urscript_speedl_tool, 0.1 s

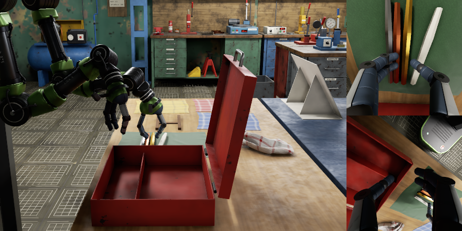R -185 401 1299, 0 100 -1, -63 0 78, 43, tips 0 -30 145, 12 30 147, -12 30 147. L -87 508 1546, 0 100 0, 100 0 -2, 24, tips 0 21 145, 12 -20 147, -12 -20 146. Base. Camera 545, 0 27 96, 100 0 0

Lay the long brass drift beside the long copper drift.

speedl(in_tool([0.000, 0.000, 0.000, 0.00, 0.00, 0.00]), a=5) # right
rq_move(168) # right
set_thumb([0.000, 0.000, 0.000]) # right
set_index([0.000, 0.000, 0.000]) # right
set_middle([0.000, 0.000, 0.000]) # right
speedl(in_tool([0.003, 0.068, -0.005, 0.01, 0.01, 0.18]), a=5) # left
rq_move(206) # left
set_thumb([0.000, 0.000, 0.000]) # left
set_index([0.000, 0.000, 0.000]) # left
set_middle([0.000, 0.000, 0.000]) # left
set_base([0.000, 0.000, 0.00])
